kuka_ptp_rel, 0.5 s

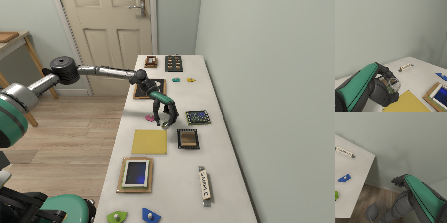R joints 127 35 -71 98 73 -103 64, 572 -98 1044, 0 -1 -100, 99 -11 0, 96, tips 15 -12 123, 21 106 124, 4 106 125, -13 107 122, -28 104 102. L joints -42 99 56 80 152 -44 -26, 628 408 892, 18 -64 -75, -96 6 -29, 32, tips 15 -20 125, 24 -67 126, 6 -66 125, -10 -42 56, -22 -42 51. Torso joints 103. Base. Camera 730 -74 1410, -14 72 -68, 98 20 1

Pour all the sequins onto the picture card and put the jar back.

R: PTP_REL {A1 0.46, A2 -0.16, A3 0.22, A4 -0.20, A5 0.15, A6 -0.33, A7 -0.09}
L: PTP_REL {A1 0.23, A2 11.65, A3 2.58, A4 -1.57, A5 -5.78, A6 -15.07, A7 -8.07}
L: GRIP(16.9)
L: SET_thumb({thumb_x -1.3, thumb_y 0.5, thumb_z 0.0})
SET_torso({t1 -2.2})
